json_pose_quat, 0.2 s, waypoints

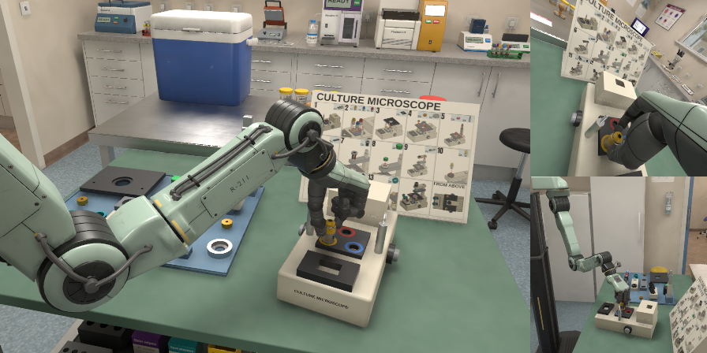R 442 -512 119, -1 -1 -100, 58 -82 0, 14, tips 19 32 149, 21 77 151, 8 54 84, -14 50 74. Camera -233 -367 561, 89 -2 -45, -1 -100 3
{"arm": {"position": [0.442, -0.512, 0.119], "rotation": [0.002, 0.953, 0.303, -0.004], "gripper": 0.014, "thumb": [0.019, 0.032, 0.149], "index": [0.021, 0.077, 0.151], "middle": [0.008, 0.054, 0.084], "ring": [-0.014, 0.050, 0.074]}}

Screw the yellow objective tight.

{"arm": {"gripper": 0.012, "thumb": [0.007, 0.035, 0.149], "index": [0.033, 0.074, 0.151]}}
